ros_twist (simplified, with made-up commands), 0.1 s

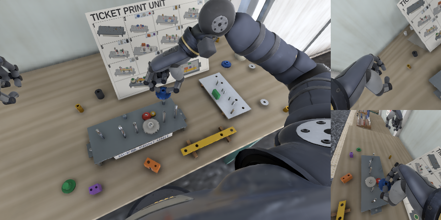R 389 -144 1007, -23 14 -96, 55 84 -1, 6, tips 17 31 106, 18 60 108, 6 45 66, -10 42 58, -22 41 53. L 509 200 1052, 0 0 -100, -98 17 0, 11, tips 18 -29 106, 18 -65 108, 7 -44 74, -10 -40 66, -22 -39 60. Base. Head -25 57. Camera 125 -29 1370, 49 -23 -84, -42 -91 0

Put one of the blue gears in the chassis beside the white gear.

right_twist: {linear: {x: -0.054, y: 0.208, z: 0.053}, angular: {x: 0.04, y: -0.05, z: -0.57}}
right_gripper: {position: 0.003}
right_thumb: {thumb_x: 0.003, thumb_y: 0.012, thumb_z: -0.003}
right_index: {index_x: 0.000, index_y: 0.000, index_z: 0.000}
right_middle: {middle_x: 0.000, middle_y: 0.000, middle_z: -0.011}
right_ring: {ring_x: 0.000, ring_y: 0.000, ring_z: 0.000}
right_little: {little_x: 0.000, little_y: 0.000, little_z: 0.000}
left_twist: {linear: {x: 0.000, y: 0.000, z: 0.000}, angular: {x: 0.00, y: 0.00, z: 0.00}}
left_gripper: {position: 0.010}
left_thumb: {thumb_x: 0.000, thumb_y: 0.000, thumb_z: 0.000}
left_index: {index_x: 0.000, index_y: 0.000, index_z: 0.000}
left_middle: {middle_x: 0.000, middle_y: 0.000, middle_z: 0.000}
left_ring: {ring_x: 0.000, ring_y: 0.000, ring_z: 0.000}
left_little: {little_x: 0.000, little_y: 0.000, little_z: 0.000}
cmd_vel: {linear: {x: 0.000, y: 0.000}, angular: {z: 0.00}}
head: {pan: 0.00, tilt: 0.00}
